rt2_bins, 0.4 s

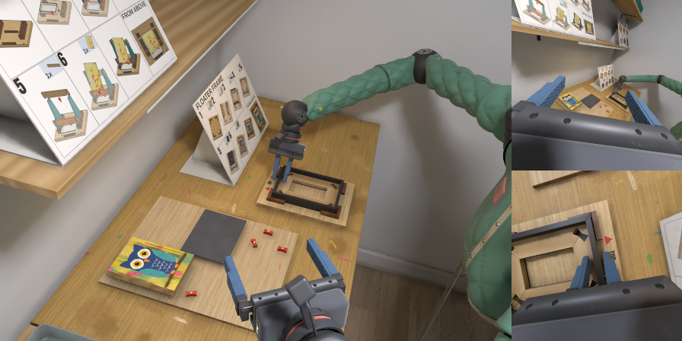R 695 -299 45, 1 45 -89, 100 -1 1, 24. L 568 484 508, 56 -83 -7, -82 -56 6, 110. Base. Camera 504 957 1008, 17 -78 -60, -95 -28 10

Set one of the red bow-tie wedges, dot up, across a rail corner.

0 126 138 159 122 128 128 160 128 128 128 128 128 128 0 128 128 128
